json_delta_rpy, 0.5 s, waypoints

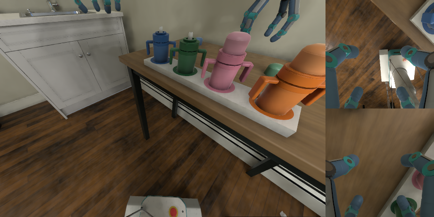R 547 -263 931, 0 1 -100, -42 91 1, 77, tips 0 -45 123, 45 0 123, 0 46 123, -45 0 123. L 574 190 987, 0 0 -100, 65 -76 0, 77, tips 0 46 122, 45 0 123, 0 -45 123, -45 0 123. Base. Camera 159 3 1001, 70 2 -71, 3 -100 0

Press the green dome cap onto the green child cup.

{"right": {"position": {"x": 8.5, "y": -135.4, "z": -64.8}, "rotation": {"roll": -0.3, "pitch": 0.1, "yaw": -2.2}, "grip": 0.62, "thumb": {"thumb_x": 0.0, "thumb_y": -0.8, "thumb_z": 0.0}, "index": {"index_x": 0.7, "index_y": 0.0, "index_z": 0.0}, "middle": {"middle_x": 0.0, "middle_y": 0.7, "middle_z": 0.0}, "ring": {"ring_x": -0.4, "ring_y": 0.0, "ring_z": 0.0}}, "left": {"position": {"x": 0.0, "y": 0.0, "z": -0.9}, "grip": 0.62, "thumb": {"thumb_x": 0.0, "thumb_y": 0.2, "thumb_z": 0.0}, "index": {"index_x": 0.3, "index_y": 0.0, "index_z": 0.0}, "middle": {"middle_x": 0.0, "middle_y": -0.6, "middle_z": 0.0}, "ring": {"ring_x": -0.5, "ring_y": 0.0, "ring_z": 0.0}}}
